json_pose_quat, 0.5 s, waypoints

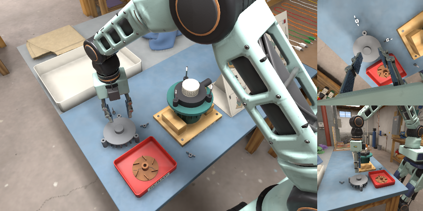R 552 192 123, 0 0 -100, -23 -97 0, 54. Base. Camera 65 292 724, 57 -30 -76, -50 -87 -3
{"arm": {"position": [0.552, 0.192, 0.123], "rotation": [0.000, 0.993, -0.116, 0.002], "gripper": 0.054}, "base": [0.000, 0.000, 0.000]}

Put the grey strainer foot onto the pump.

{"arm": {"position": [0.549, 0.209, 0.087], "rotation": [-0.003, 0.993, -0.116, 0.004]}}
